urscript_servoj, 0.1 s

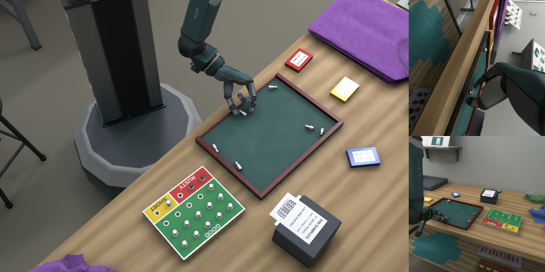R joints -34 86 110 -77 -66, 469 244 24, 79 -13 -59, 16 99 0, 15, tips 15 26 124, 15 68 125, 6 43 74. Torso joints 840. Camera 1164 -145 1133, -50 19 -84, 38 93 -1
servoj([-0.5888, 1.4941, 1.9167, -1.3472, -1.1508])
rq_move(216)
set_thumb([0.015, 0.026, 0.124])
set_index([0.015, 0.068, 0.125])
set_middle([0.006, 0.043, 0.074])
set_torso([0.840])

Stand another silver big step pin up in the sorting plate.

servoj([-0.5891, 1.5031, 1.9067, -1.3447, -1.1506])
rq_move(215)
